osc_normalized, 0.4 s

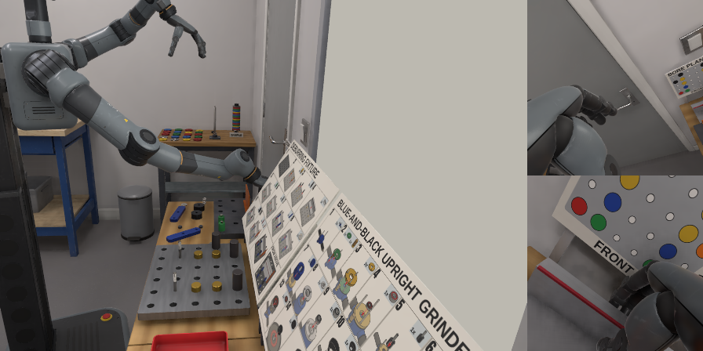R 745 -270 866, 15 -6 -99, 94 -30 16, 31, tips 17 23 124, 26 70 125, 6 70 125, -13 40 67. L 512 33 1384, 0 0 -100, -100 0 0, 96, tips 17 13 122, 29 -106 123, 6 -107 125, -18 -107 121. Base. Camera 159 -1385 1412, 41 85 -32, 91 -42 4

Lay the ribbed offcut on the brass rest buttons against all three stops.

[0.001, 0.001, -0.002, 0.000, 0.000, 0.000, 0.65, 0.000, 0.034, 0.000, -0.006, -0.035, 0.001, 0.000, -0.019, 0.000, 0.000, 0.000, 0.000, 0.000, 0.000, 0.000, 0.000, 0.000, 0.000, -1.00, 0.000, 0.000, 0.000, 0.000, 0.000, 0.000, 0.000, 0.000, 0.000, 0.000, 0.000, 0.000, 0.000, 0.000, 0.000]
